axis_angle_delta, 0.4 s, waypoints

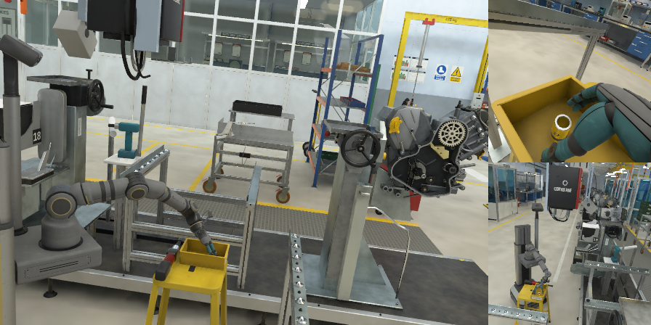R 636 -169 689, 43 -18 -88, -38 -93 0, 71, tips 13 -3 105, 18 81 106, 4 80 106. Camera -367 -1434 1510, 64 73 -24, 76 -64 12

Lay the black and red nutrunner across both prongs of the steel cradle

position: -0.1 0.1 1.0; gripper: 7.2; thumb: 0.0 -0.1 0.0; index: 0.0 0.1 0.0; middle: 0.0 0.1 0.0
